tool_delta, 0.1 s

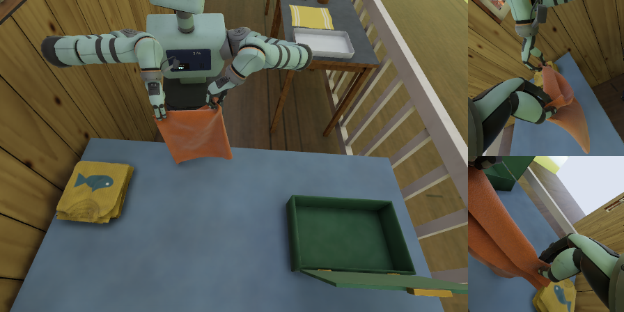R -210 605 539, 0 100 0, 13 0 -99, 4, tips 8 33 103, 19 48 105, 5 51 106. L -26 569 562, 0 100 1, 95 0 30, 1, tips 17 -35 103, 19 -50 105, 3 -48 104. Base. Camera 1697, 4 85 53, 100 -5 0

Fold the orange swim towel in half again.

R498501501500500500496t507521491i497487494m500491496 L499498501500500500499t499481491i498515493m501505497 B497505497
